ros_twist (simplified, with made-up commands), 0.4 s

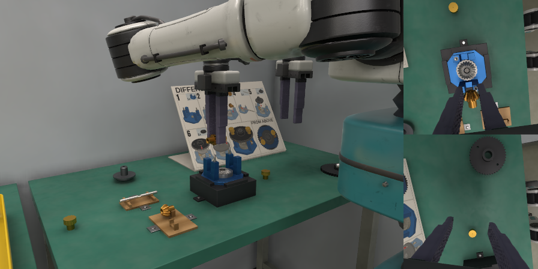R 511 -200 182, 0 0 -100, -96 29 -1, 66. L 495 82 160, -1 0 -100, -100 -2 1, 28. Base. Camera -154 526 351, 83 -51 -23, -53 -85 -1

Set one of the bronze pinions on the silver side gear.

right_twist: {linear: {x: 0.000, y: 0.000, z: 0.000}, angular: {x: 0.00, y: 0.00, z: 0.00}}
right_gripper: {position: 0.066}
left_twist: {linear: {x: 0.009, y: -0.015, z: -0.002}, angular: {x: 0.00, y: 0.00, z: 0.00}}
left_gripper: {position: 0.018}
cmd_vel: {linear: {x: 0.000, y: 0.000}, angular: {z: 0.000}}
